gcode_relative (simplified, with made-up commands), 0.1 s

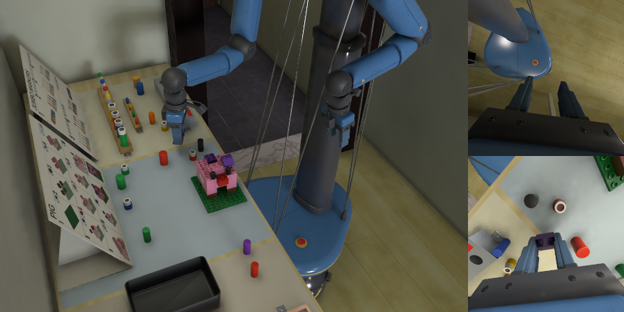R 442 -142 61, 0 0 -100, 68 73 0, 30. L 73 217 108, -19 1 -98, 9 100 -1, 46. Base. Camera 1037 928 1056, -46 -59 -67, -79 61 0

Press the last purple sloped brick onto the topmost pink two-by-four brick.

T1 G91 G1 X2.8 Y6.1 Z4.2 A0.0 B0.0 C3.7 S0.1
